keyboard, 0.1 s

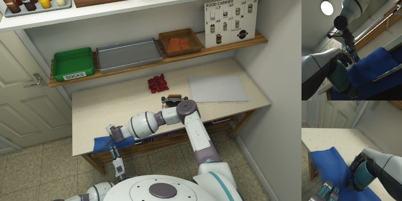R -304 1215 538, 0 100 0, -58 1 81, 41, tips 21 27 154, 30 88 155, 6 88 154. L -289 1265 434, -40 38 84, 17 93 -34, 94, tips 21 -1 153, 30 -115 155, 6 -115 154. Base. Camera 2036, -2 81 58, 100 2 0

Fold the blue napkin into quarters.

R> a1 w1 x11 middle 0 -1 -1
